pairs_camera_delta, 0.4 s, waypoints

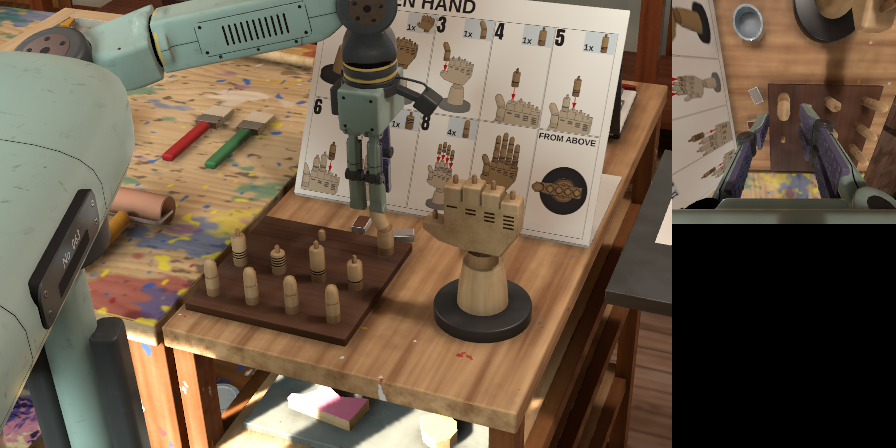R 49 -46 1386, 6 85 52, -40 50 -77, 38. Base. Camera 799, -6 -85 -53

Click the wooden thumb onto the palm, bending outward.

position x=+4 y=+53 z=+33 rotation rx=+0.4 ry=+0.5 rz=+0.1 | base forward=+0 left=+0 turn_left=+0.0
